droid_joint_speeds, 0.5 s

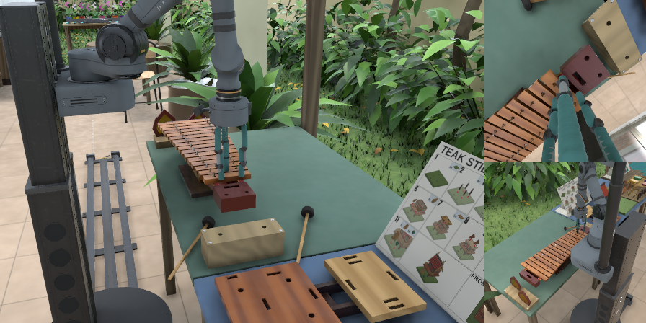R joints 61 -36 40 135 -4 6 -24, 376 -254 145, 0 0 -100, 1 -100 0, 49. Torso joints 855. Base. Camera 84 -1299 614, 28 88 -38, 95 -30 0

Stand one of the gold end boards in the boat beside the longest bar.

[-0.08, -0.05, -0.21, 0.15, -0.01, 0.07, 0.10, 0.68, 0.000, 0.000, 0.000, 0.000]
